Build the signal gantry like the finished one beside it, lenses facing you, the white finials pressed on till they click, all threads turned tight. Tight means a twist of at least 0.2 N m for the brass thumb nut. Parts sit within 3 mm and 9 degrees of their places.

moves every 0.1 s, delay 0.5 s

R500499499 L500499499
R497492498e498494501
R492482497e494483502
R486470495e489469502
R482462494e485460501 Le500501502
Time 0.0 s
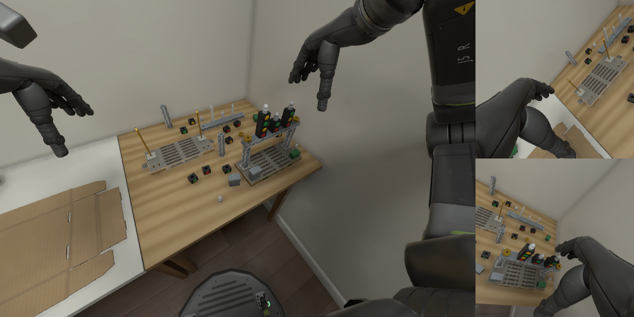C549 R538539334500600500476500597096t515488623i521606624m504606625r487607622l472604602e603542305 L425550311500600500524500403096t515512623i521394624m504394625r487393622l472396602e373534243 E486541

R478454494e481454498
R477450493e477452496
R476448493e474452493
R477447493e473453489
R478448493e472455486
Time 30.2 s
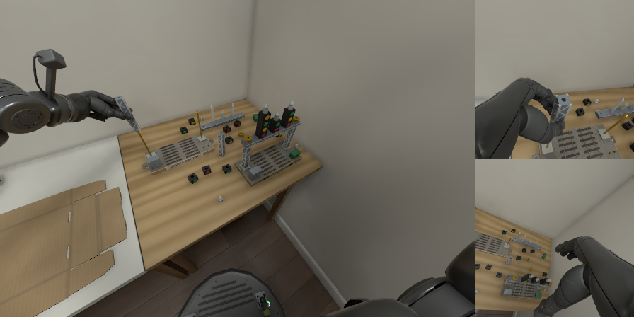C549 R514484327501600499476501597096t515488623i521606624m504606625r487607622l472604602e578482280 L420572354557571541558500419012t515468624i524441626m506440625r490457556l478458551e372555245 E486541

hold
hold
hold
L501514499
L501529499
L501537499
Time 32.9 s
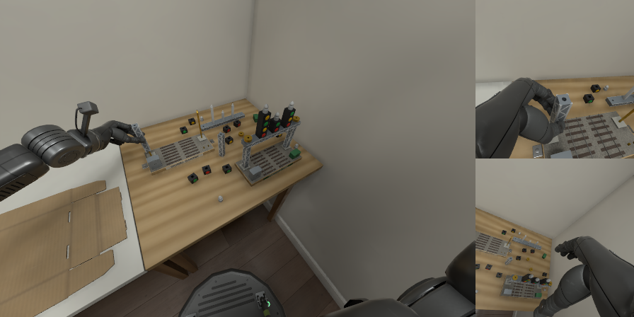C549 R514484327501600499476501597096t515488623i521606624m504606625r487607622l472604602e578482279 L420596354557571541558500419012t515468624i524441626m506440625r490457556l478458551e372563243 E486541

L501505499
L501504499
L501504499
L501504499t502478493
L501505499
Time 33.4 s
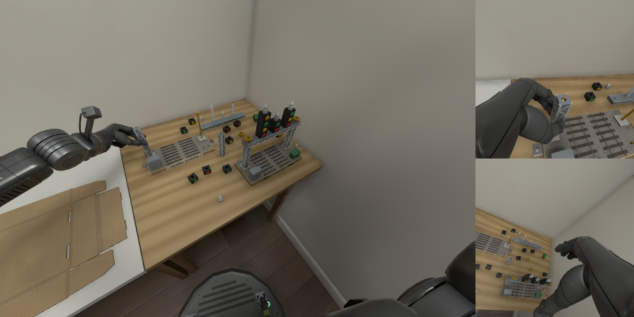C549 R514484327501600499476501597096t515488623i521606624m504606625r487607622l472604602e578482279 L420599354557571541558500419012t515468624i524441626m506440625r490457556l478458551e372565243 E486541

L502504499
L502504499
L501504499
hold
L501500499500500500500
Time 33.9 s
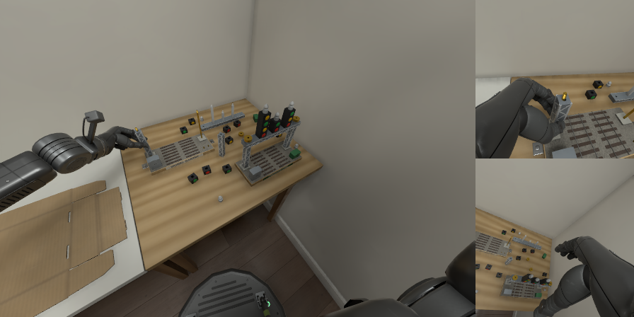C549 R514484327501600499476501597096t515488623i521606624m504606625r487607622l472604602e578482279 L420602354557571541558500419012t515468624i524441626m506440625r490457556l478458551e373566242 E486541

hold
hold
Lt501489497i499506498m500505498
Lt500499500i500500501m500501500
L501499500t500501500i500499500m500499500
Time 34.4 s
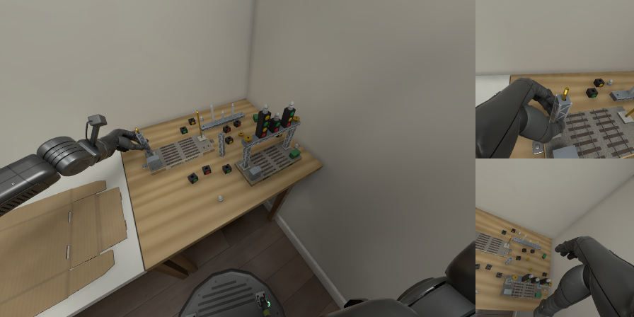C549 R514484327501600499476501597096t515488623i521606624m504606625r487607622l472604602e578482280 L420604354557571541558500419012t515468625i524441626m506440625r490457556l478458551e373567243 E486541

Lt500501500i500499500m500498500
Lt500502499i500498499
L500498499t500502500i500497500m500497500
L494492495t500505500i500493500m500494500r500502504l500501501
L489483491t500503500i500494500m500495500r500501503l501503503
L488471490r500502507l501502505
L492463492i500499499r500500504l500501503
L497459496t500499500r500500504l500500502
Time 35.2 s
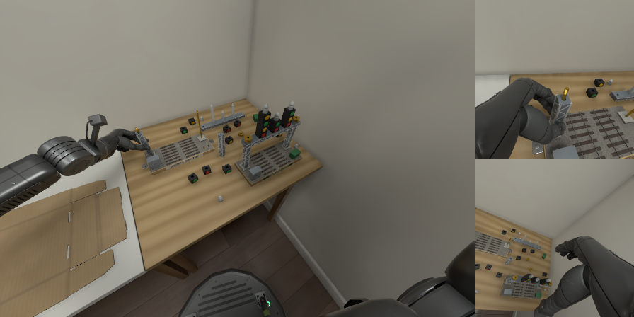C549 R514484327501600499476501597096t515488623i521606624m504606625r487607622l472604602e578482280 L420604354557571541558500419018t515471624i524439626m506438625r490457556l478458551e373567243 E486541

L502461499r500500502l500500502e498484501
L503474500r500500502e499488502
hold
Lr500501501l500500502
Lr500501501
